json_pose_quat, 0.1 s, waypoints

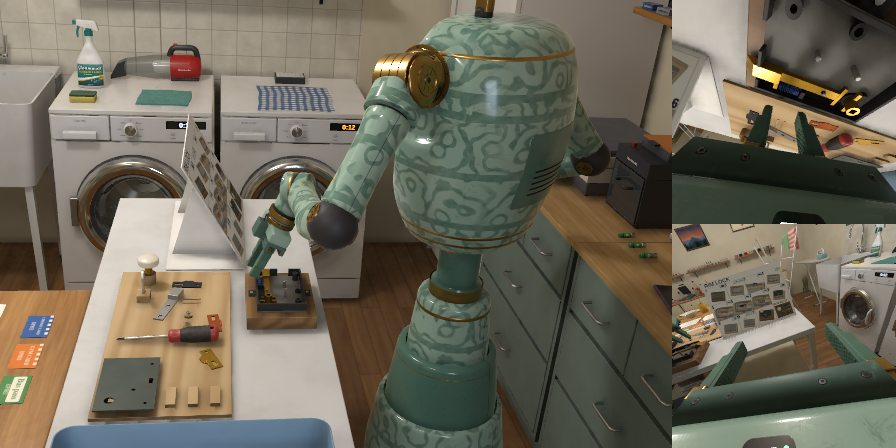R 332 -237 196, 80 58 -14, 58 -81 -1, 110. L 306 363 85, 30 31 -90, -81 58 -7, 33. Base. Camera -822 1443 910, 58 -70 -41, -75 -66 6
{"right": {"position": [0.332, -0.237, 0.196], "rotation": [0.205, -0.721, -0.227, -0.622], "gripper": 0.110}, "left": {"position": [0.306, 0.363, 0.085], "rotation": [0.212, -0.451, 0.865, 0.068], "gripper": 0.033}, "base": [0.000, 0.000, 0.000]}

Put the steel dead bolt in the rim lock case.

{"right": {"position": [0.331, -0.237, 0.197]}, "left": {"position": [0.323, 0.393, 0.086], "rotation": [0.195, -0.542, 0.818, 0.002]}, "base": [0.000, 0.000, 0.001]}
